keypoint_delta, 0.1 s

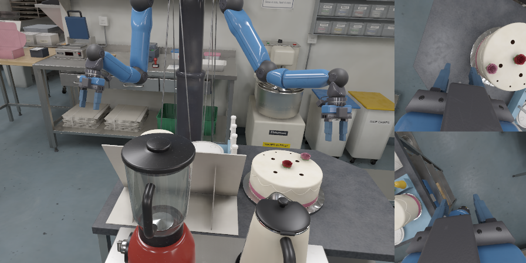R -448 486 1203, -13 93 -34, -94 0 35, 61. L 540 508 1008, 3 93 -37, -99 -1 -11, 46. Base. Camera 696, 1 44 90, 100 -3 0

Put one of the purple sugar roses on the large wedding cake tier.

R501499500499501501499501501 L501500501499500499499500499 B499544523
